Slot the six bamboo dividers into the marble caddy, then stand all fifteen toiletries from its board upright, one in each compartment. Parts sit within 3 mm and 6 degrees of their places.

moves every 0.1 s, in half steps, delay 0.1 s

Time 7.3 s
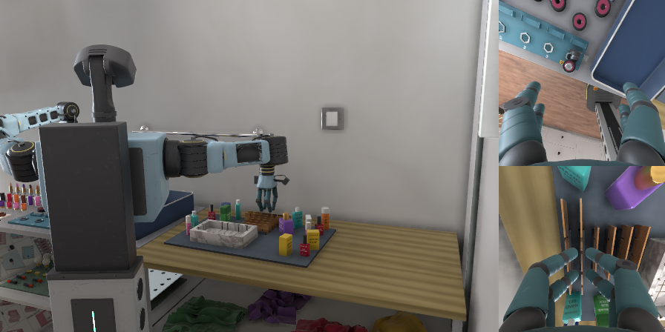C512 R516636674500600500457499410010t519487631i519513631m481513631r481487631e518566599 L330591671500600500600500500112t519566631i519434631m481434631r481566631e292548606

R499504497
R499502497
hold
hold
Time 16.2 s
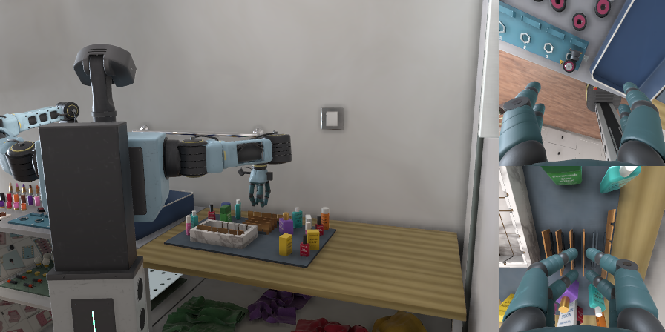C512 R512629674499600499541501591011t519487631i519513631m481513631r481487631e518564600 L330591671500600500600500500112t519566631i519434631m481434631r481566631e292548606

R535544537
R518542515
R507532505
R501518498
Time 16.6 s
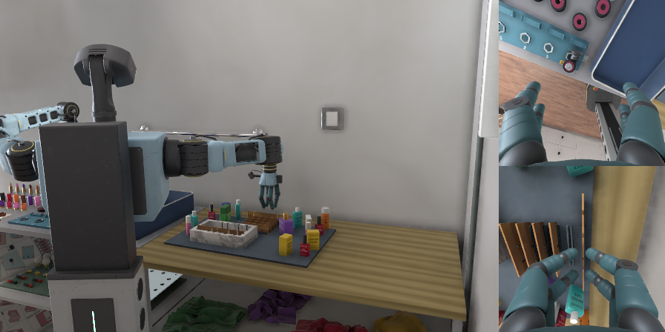C512 R518635680500600499542501591011t519487631i519513631m481513631r481487631e514566605 L330591671500600500600500500112t519566631i519434631m481434631r481566631e292548606

R499508497
R499504497
hold
hold
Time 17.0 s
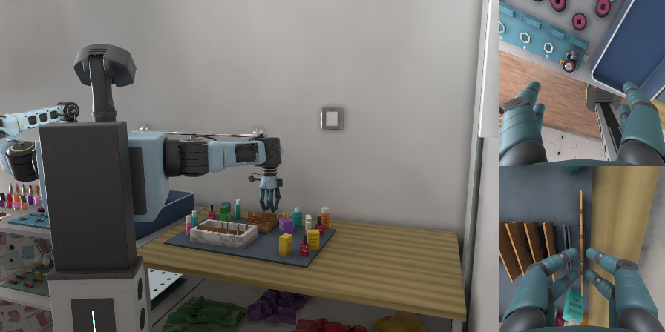C512 R519637680500600500542500591011t519487631i519513631m481513631r481487631e513567605 L330591671500600500600500500112t519566631i519434631m481434631r481566631e292548606

hold
R499512497
R499524497
R499528497
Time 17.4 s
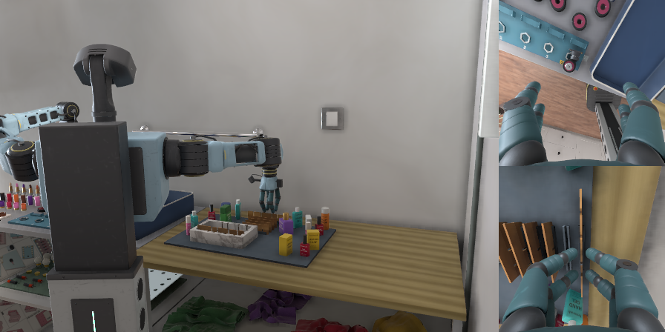C512 R519640680500600500542500591011t519487631i519513631m481513631r481487631e513568605 L330591671500600500600500500112t519566631i519434631m481434631r481566631e292548606

R498524499t500504500i500495500m500496500r500504500
R498516499
R499508497t500504500i500495500m500496500r500504500
R499502497t500504500i500495500m500496500r500504500
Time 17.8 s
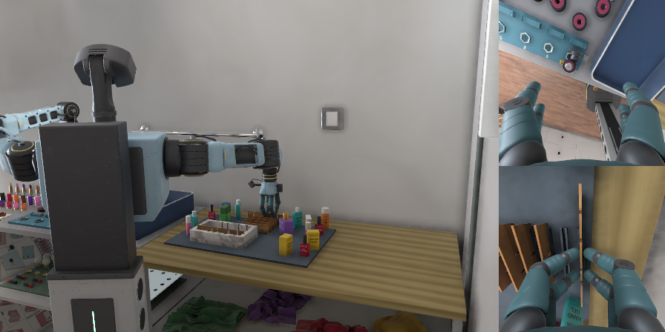C512 R518643681500600500542500591003t519490631i519510631m481510631r481490631e512570606 L330591671500600500600500500112t519566631i519434631m481434631r481566631e292548606

Rt500504500i500495500m500496500r500504500
Rt500499500i500500499m500498500r500499500
Rt500504498i500493496m500493497r500506497
Rt500509495i500486492m500487493r500514493
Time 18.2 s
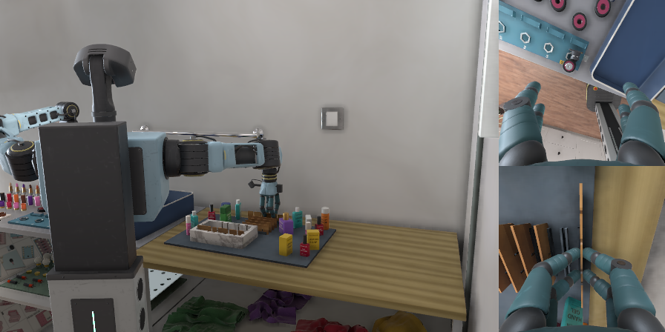C512 R518643681500600500542500591001t519491631i519508631m481508631r481491631e512570606 L330591671500600500600500500112t519566631i519434631m481434631r481566631e292548606

R499496497t500513494i500481490m500482490r500519490
R499484497
R497468497502498501500t500511495
R493450491500488500500
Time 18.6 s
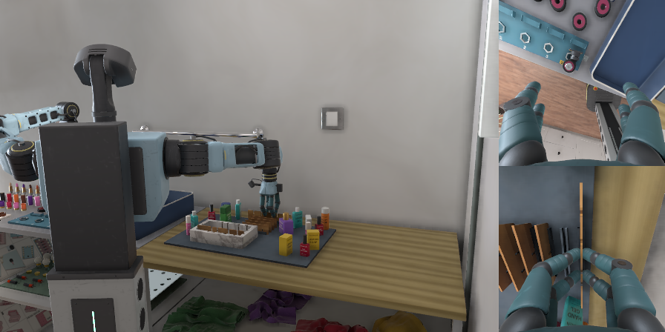C512 R518641681500600500542500591000t519493630i519506630m481506630r481493630e513569605 L330591671500600500600500500112t519566631i519434631m481434631r481566631e292548606

R485438484500470500500
R473438470500442500500e524474471
R458446459500416500500e528474466
R447458448497396501500
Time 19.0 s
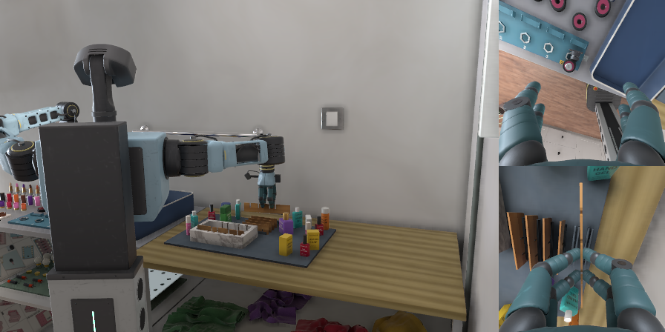C512 R514631676501600501512499599000t519493630i519506630m481506630r481493630e518565600 L330591671500600500600500500112t519566631i519434631m481434631r481566631e292548606

R443466442497384501500
R441474441497378501500
R439480441499376502500
R440484439498376499500
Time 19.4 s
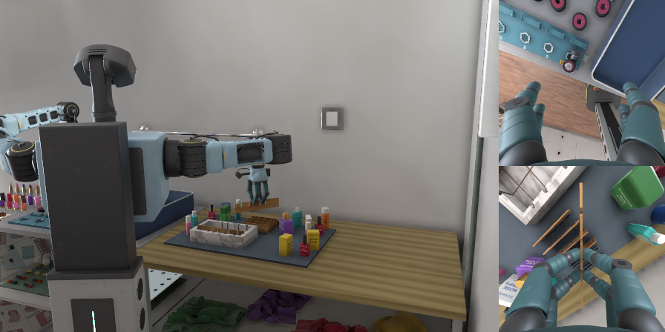C512 R504626667500600501443500582000t519493630i519506630m481506630r481493630e522563592 L330591671500600500600500500112t519566631i519434631m481434631r481566631e292548606

R440488439498376499500
R439490441497376501500e512494474
R439492441497376501500
R439492441497376501500
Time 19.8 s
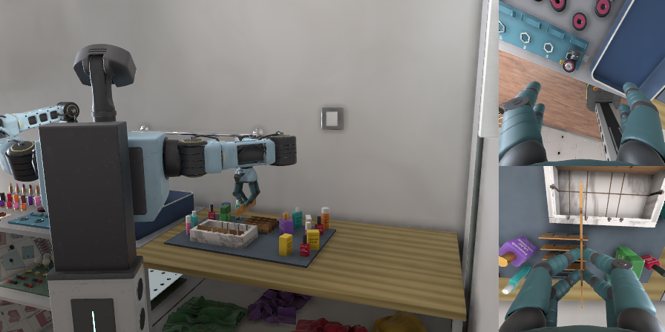C512 R493624656501600501402500519000t519493630i519506630m481506630r481493630e525563586 L330591671500600500600500500112t519566631i519434631m481434631r481566631e292547606

R440494439497376501500
R439496441497378501500
R441500441498380499500
R445504447500388500500
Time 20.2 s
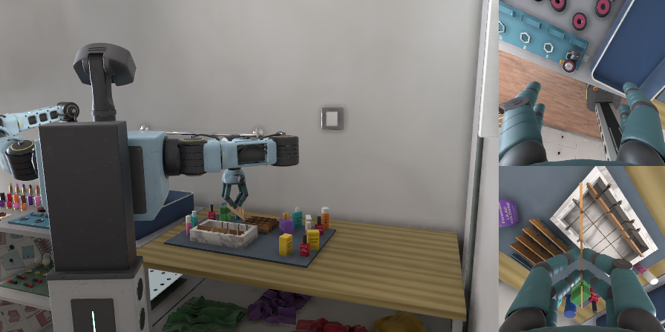C512 R482623646501600500416501445000t519493630i519506630m481506630r481493630e526563583 L330591671500600500600500500112t519566631i519434631m481434631r481566631e292547606

R454508453499400502500
R465520463499426502500
R476530474497450501500i500483492
R486530486498474499500
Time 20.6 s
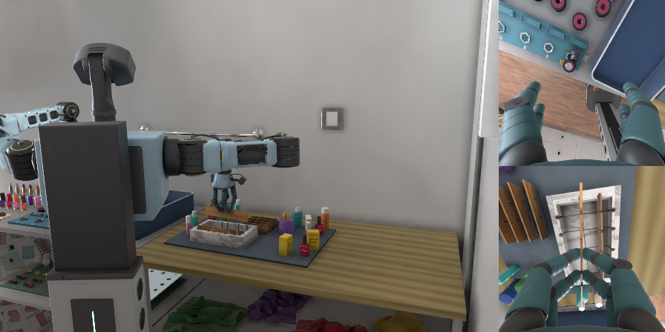C512 R476625639500600501451501413000t519493630i519506630m481506630r481493630e526564582 L330591671500600500600500500112t519566631i519434631m481434631r481566631e292547606

R494524493
R499514497
R501508498
hold
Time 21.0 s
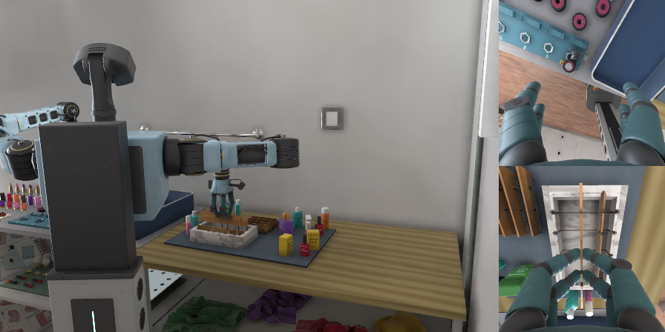C512 R475630638500600500458500409000t519493630i519506631m481506630r481493630e526565582 L330591671500600500600500500112t519566631i519434631m481434631r481566631e292547606

hold
hold
R501508496502500501500
R503516497
R503522497
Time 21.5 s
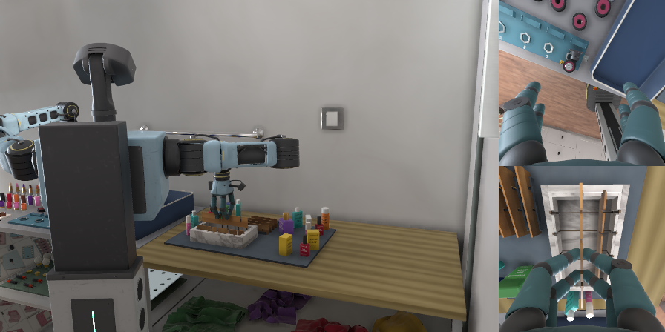C512 R475631638500600500458500409000t519493630i519506631m481506630r481493630e526565582 L330591671500600500600500500112t519566631i519434631m481434631r481566631e292547606

R501524498
R499530497
R499536497
R501532498
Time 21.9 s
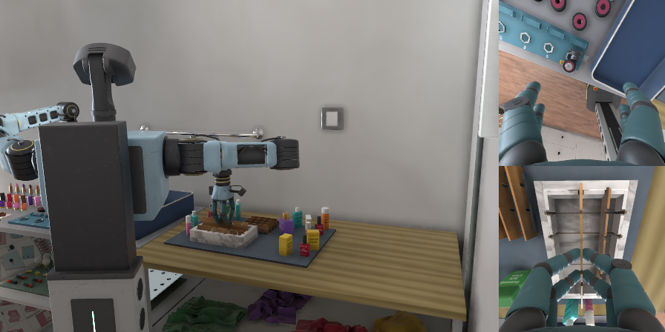C512 R475637638500600500458500409000t519493630i519506631m481506630r481493630e526566583 L330591671500600500600500500112t519566631i519434631m481434631r481566631e292547606

R501524498
hold
hold
hold
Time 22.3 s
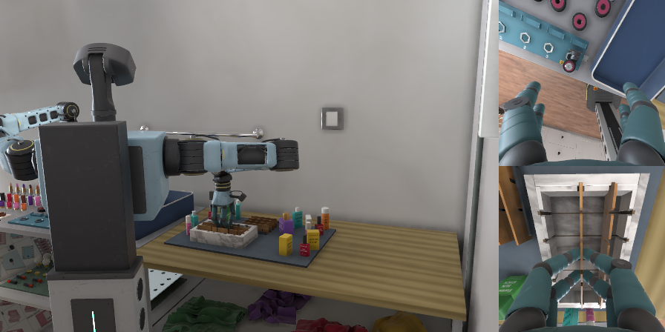C512 R475640638500600500458500409000t519493630i519506631m481506630r481493630e526567583 L330591671500600500600500500112t519566631i519434631m481434631r481566631e292547606

Rt500508496i500487493m500487493r500513493
R501498498t500503499i500496498m500496498r500505498
Rt500499500i500501500m500501500r500499500
Rt500497500i500503500m500503500r500497500
hold
R499496497
R499486497i500502500m500502500
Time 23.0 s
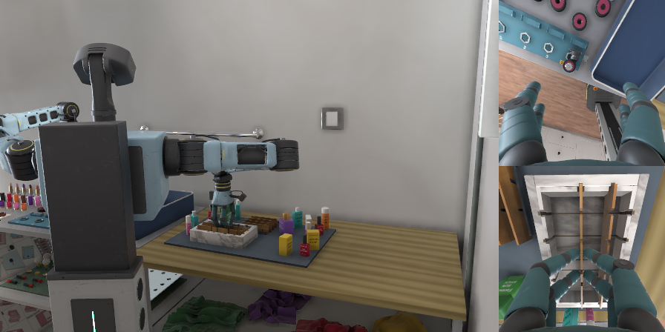C512 R475640638500600500458500409004t519490630i519510631m481509630r481490630e526567583 L330591671500600500600500500112t519566631i519434631m481434631r481566631e292547606

R500474500t500499500r500499500
R507464503t500499501r500499501
R521460508t500498501i500502501m500502501r500498501
R544466519i500502500
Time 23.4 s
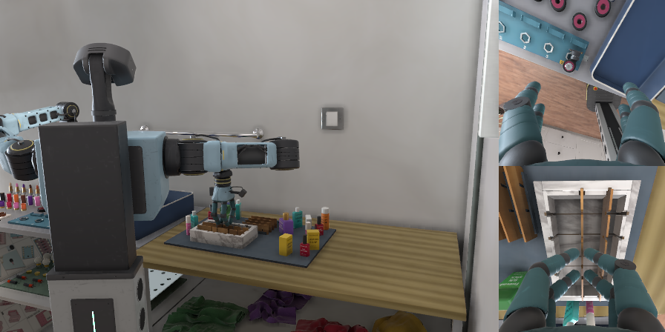C512 R476634639500600501458501409007t519488631i519511631m481511631r481489631e526566581 L330591671500600500600500500112t519566631i519434631m481434631r481566631e292547606

R567474527
R588484539t500499500i500501500m500501500r500499500
R601490544
R596500540
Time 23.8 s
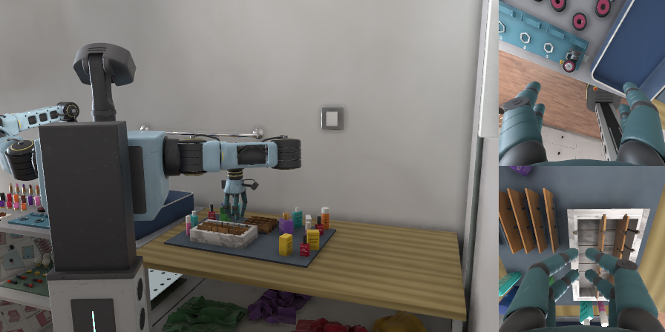C512 R491631645500600500458500409010t519487631i519513631m481512631r481487631e527565578 L330591671500600500600500500112t519566631i519434631m481434631r481566631e292547606

R581508535
R554520522
R530530511
R513530505
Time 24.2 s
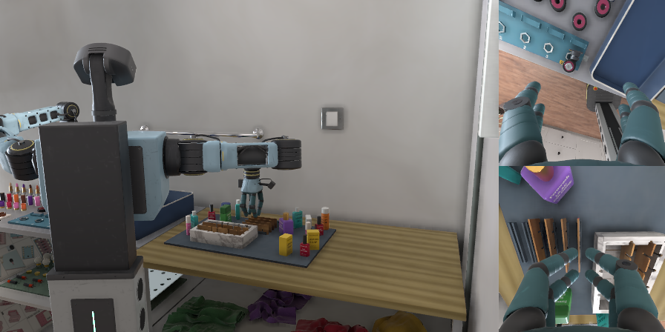C512 R502634650500600500458500409010t519487631i519513631m481513631r481487631e527565579 L330591671500600500600500500112t519566631i519434631m481434631r481566631e292547606

R504524501
R500514500
R499508497500500500500
hold
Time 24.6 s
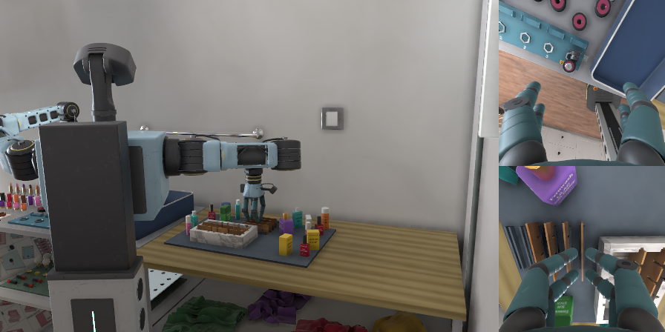C512 R503637651500600500458500409010t519487631i519513631m481513631r481487631e527566579 L330591671500600500600500500112t519566631i519434631m481434631r481566631e292547606

hold
hold
R499512497
R499524497
R499530497
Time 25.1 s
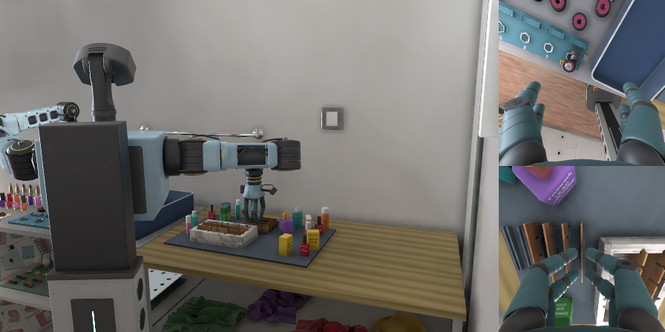C512 R503639651500600500458500409010t519487631i519513631m481513631r481487631e527566580 L330591671500600500600500500112t519566631i519434631m481434631r481566631e292547606

R499526497t500505500i500495500m500495500r500505500
R499516497
R499508497t500505500i500495500m500495500r500505500
Rt500505500i500495500m500495500r500505500
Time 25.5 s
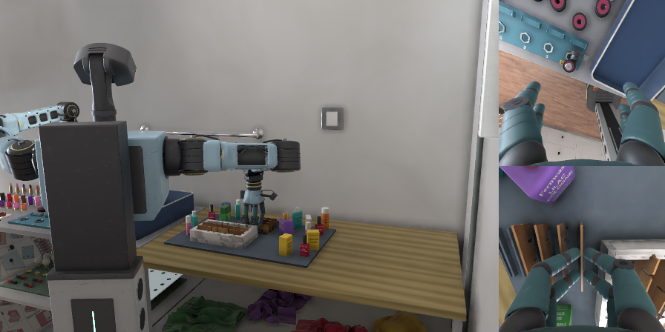C512 R502643651500600500458500409001t519492631i519509631m481509631r481491631e526567580 L330591671500600500600500500112t519566631i519434631m481434631r481566631e292547606

Rt500503499i500496498m500496498r500504498
Rt500507496i500489494m500489494r500511494
Rt500511493i500482490m500482490r500517490
Rt500511494i500482490m500481490r500518490
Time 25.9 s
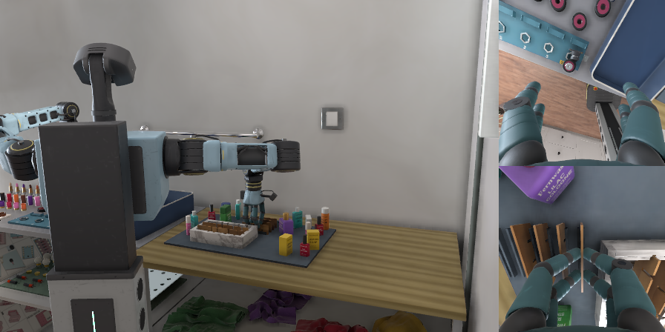C512 R502643651500600500458500409000t519493631i519507631m481507631r481493631e526567580 L330591671500600500600500500112t519566631i519434631m481434631r481566631e292547606

R500496500r500517491
R498486499
R498472499
R495454496500506500500
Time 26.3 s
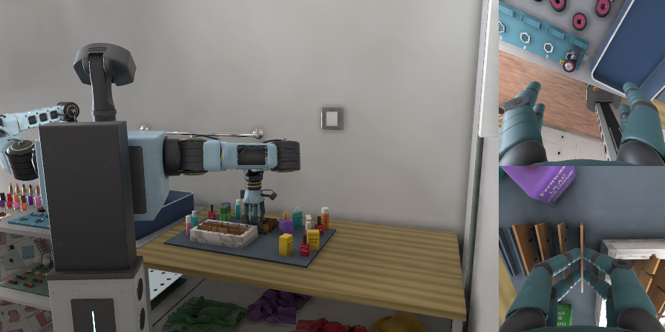C512 R502642651500600500458500409000t519493630i519507630m481507631r481493630e526567580 L330591671500600500600500500112t519566631i519434631m481434631r481566631e292547606

R488440493500516500500
R472436489500534500500
R458442486500554500500
R441450482500576500500
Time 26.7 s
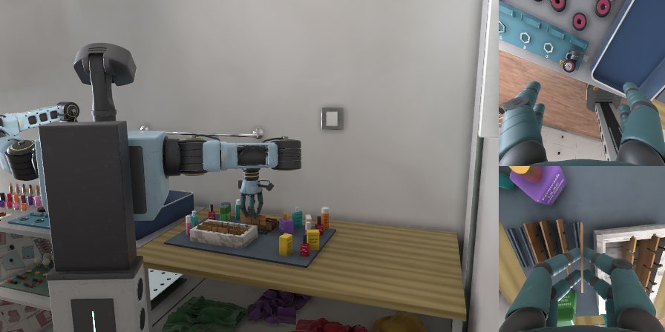C512 R498631649500600501442501419000t519493630i519507630m481507631r481493630e527565579 L330591671500600500600500500112t519566631i519434631m481434631r481566631e292547606

R427458479498594499500e496490516 Le503500503
R415466477499606502500e493490523
R411474475499612502500
R412480473499612502500
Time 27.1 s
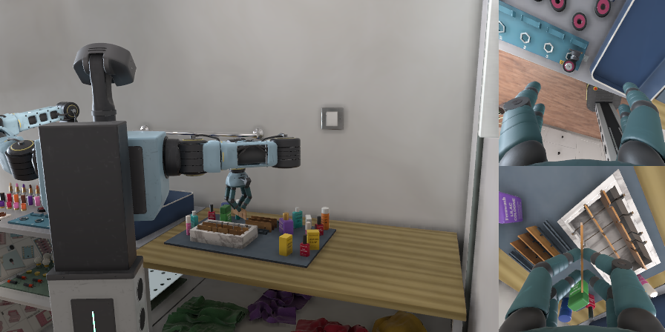C512 R484624646500600501405501468000t519493630i519507630m481507631r481493630e526564581 L330591671500600500600500500112t519566631i519434631m481434631r481566631e292547606

R417486475499608502500
R427492477499594502500
R441498482499578502500
R458510486499554502500
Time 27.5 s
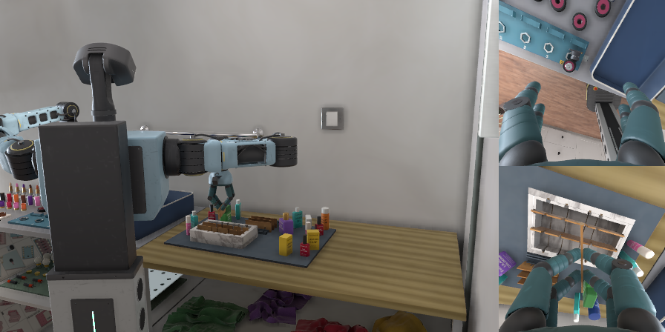C512 R472623642501600501402500522000t519493630i519507630m481507631r481493630e525564586 L330591671500600500600500500112t519566631i519434631m481434631r481566631e292547606

R474522490499534502500
R488526493499518502500
R495520496
R498512499
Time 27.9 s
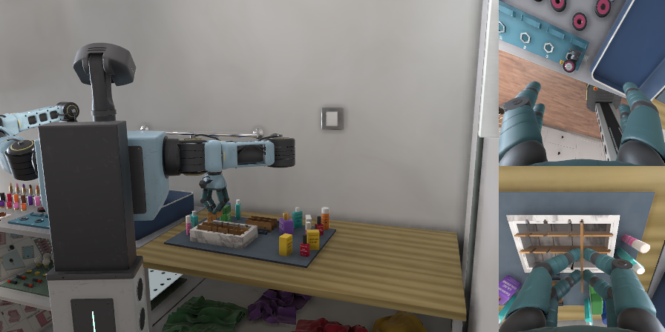C512 R467627641500600500409500542000t519493630i519507630m481507631r481493630e523565589 L330591671500600500600500500112t519566631i519434631m481434631r481566631e292547606

R501508498
R501504498
hold
hold
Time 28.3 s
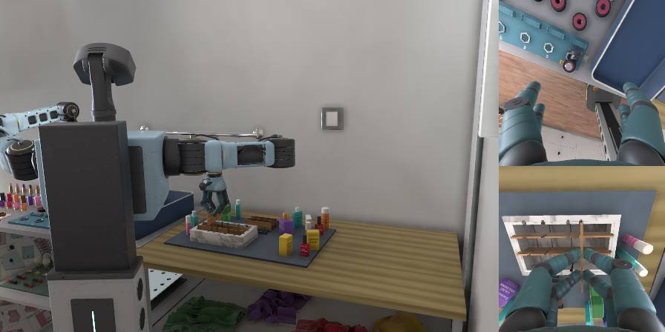C512 R467628641500600500409500542000t519493630i519507630m481507631r481493630e523566589 L330591671500600500600500500112t519566631i519434631m481434631r481566631e292547606

R501508498
R501516498500498500500
R501522498
R501522498
R501524498
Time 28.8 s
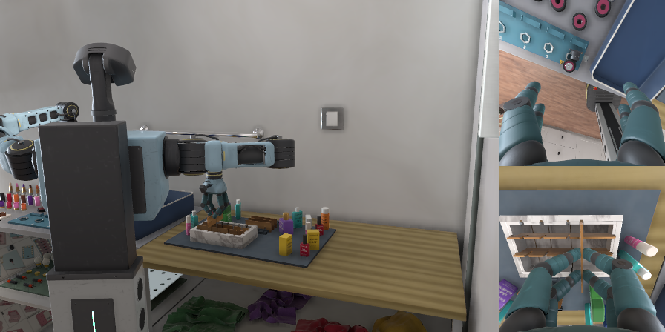C512 R467630641500600500409500542000t519493630i519507630m481507631r481493630e523566589 L330591671500600500600500500112t519566631i519434631m481434631r481566631e292547606

R501526498
R501532498
R499536497e497502507
R499532497
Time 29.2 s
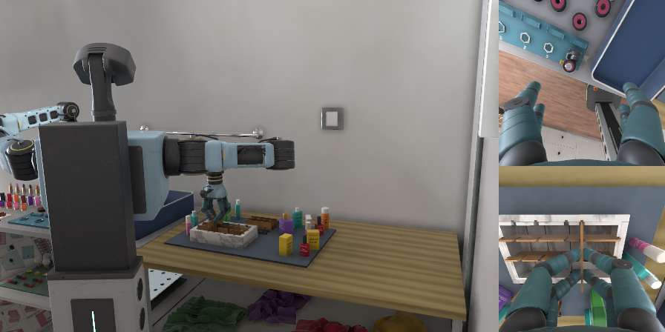C512 R468636641500600500409500542000t519493630i519507630m481507631r481493630e523568590 L330591671500600500600500500112t519566631i519434631m481434631r481566631e292547606

R501522498
hold
hold
hold
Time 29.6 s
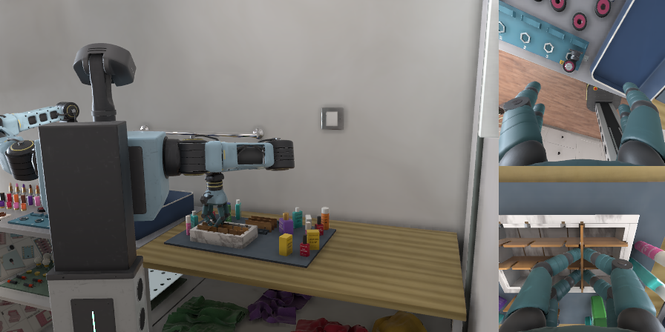C512 R468640641500600500409500542000t519493630i519507630m481507630r481493630e523568590 L330591671500600500600500500112t519566631i519434631m481434631r481566631e292547606

Rt500505498i500491496m500491496r500509496
R501498498t500499500i500499500m500499500r500501500
Rt500498500i500502500m500502500r500498500
Rt500498500i500503500m500503500r500497500
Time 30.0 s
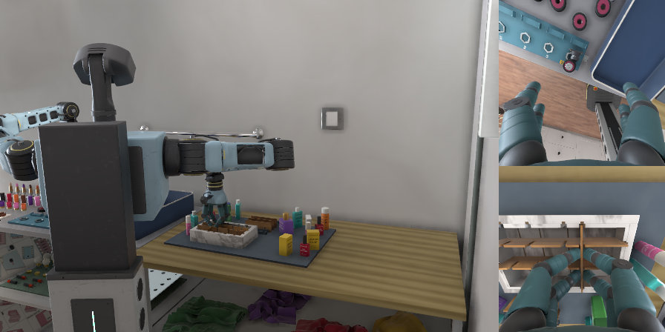C512 R468640641500600500409500542000t519492631i519508631m481508631r481492631e523568590 L330591671500600500600500500112t519566631i519434631m481434631r481566631e292547606

hold
R501496498
R499484497t500499500i500501500m500502500r500499500
R502470501500498500500t500498500i500501500r500499500
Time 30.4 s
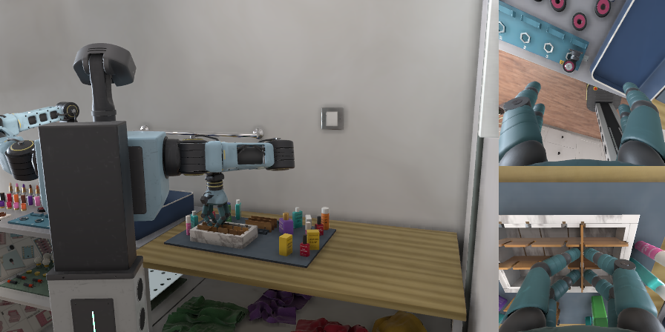C512 R468639641500600500409500542004t519490630i519510631m481510631r481490631e523568590 L330591671500600500600500500112t519566631i519434631m481434631r481566631e292547606

R515458506500484500500i500501500r500499500
R532454516500464500500i500501500r500499500
R560462529500434500500
R584474542500408500500
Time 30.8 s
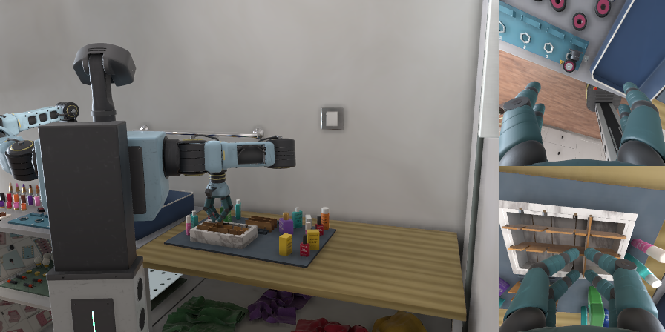C512 R471632643500600500404500528007t519489630i519511631m481511631r481489631e524566588 L330591671500600500600500500112t519566631i519434631m481434631r481566631e292547606

R603484551500390500500
R609488556501380498500
R611490557503378499500
R606492555503382499500
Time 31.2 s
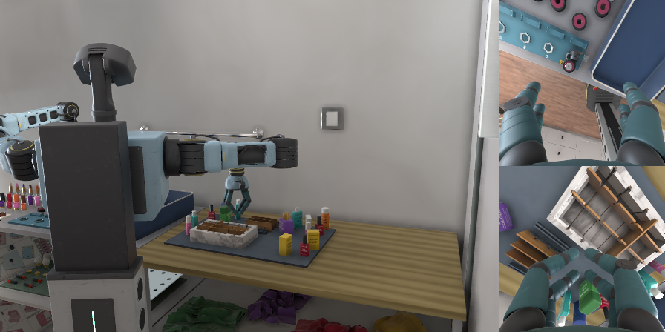C512 R492629654499600499412499453007t519489630i519512631m481512631r481488631e525565585 L330591671500600500600500500112t519566631i519434631m481434631r481566631e292547606

R595498548503396499500
R580508538503412497500e495494519
R556528527501438496500e491502518
R535542515501462496500e493504519
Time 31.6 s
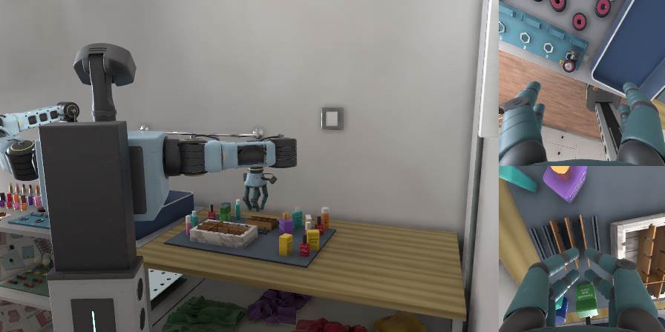C512 R507630661499600500450499413007t519489630i519512631m481512631r481488631e524565587 L330591671500600500600500500112t519566631i519434631m481434631r481566631e292547606

R515542506501482498500e494508515
R506532502e496508505
R500516500503498499500
R499508497
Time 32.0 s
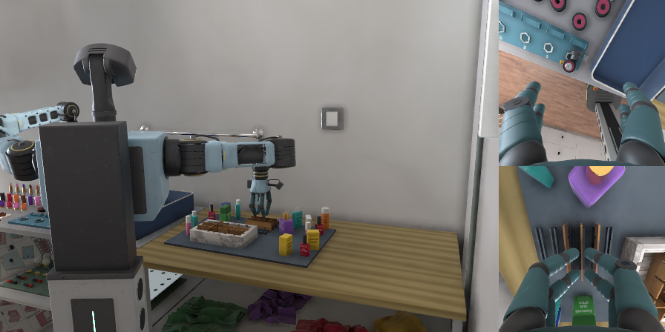C512 R509637663500600500458500409007t519489630i519512631m481512631r481488631e523566589 L330591671500600500600500500112t519566631i519434631m481434631r481566631e292547606

hold
hold
hold
R499512497
R499524497
